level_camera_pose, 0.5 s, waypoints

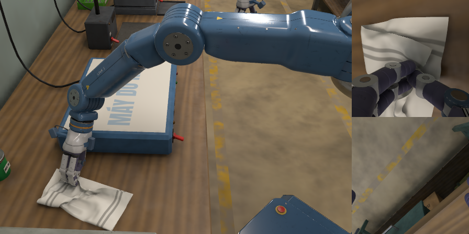R 279 607 1279, 0 100 0, -73 0 -68, 126, tips 0 -75 146, 12 74 147, -12 74 147. L -276 724 588, -23 89 -39, 22 44 87, 0, tips 0 4 146, 12 -2 147, -12 -4 147. Camera 1549, 1 65 76, 100 -1 0
R570652570500600500427500432126t500500500i500500500m500500500 L431681397477589461522544587000t500500500i500500500m500500500

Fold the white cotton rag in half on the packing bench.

L440681396482589459522544587000t500492492i500504495m500506495
